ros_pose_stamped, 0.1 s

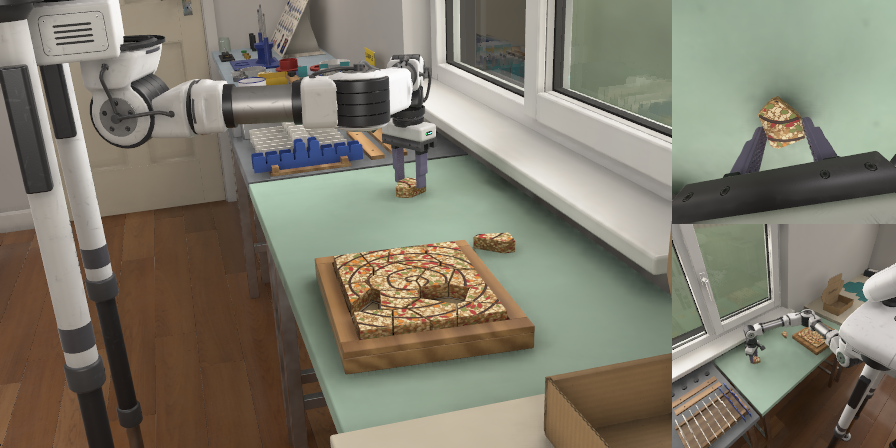R 757 215 29, 0 0 -100, -48 88 0, 50. Base. Camera 320 -1262 542, 17 92 -37, 98 -21 -7
pose: {position: {x: 0.7571, y: 0.2155, z: 0.0288}, orientation: {x: -0.247, y: 0.969, z: 0.002, w: 0.001}}
gripper: {position: 0.0503}
base: {forward: 0.0000, left: 0.0000, turn_left: 0.000}

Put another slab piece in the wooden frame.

pose: {position: {x: 0.7571, y: 0.2155, z: 0.0418}, orientation: {x: -0.247, y: 0.969, z: 0.002, w: 0.002}}
gripper: {position: 0.0485}
